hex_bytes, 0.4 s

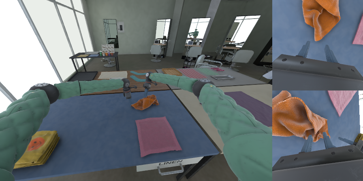R 99 570 769, -22 82 -52, -33 -57 -76, 35. L -55 589 698, 21 98 3, 11 0 -99, 50. Base. Head -7 33. Camera 1476, 0 55 83, 100 0 0

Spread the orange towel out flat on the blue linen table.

8068398F57FE7F3816ADD8008008008008008008AF800800800800800
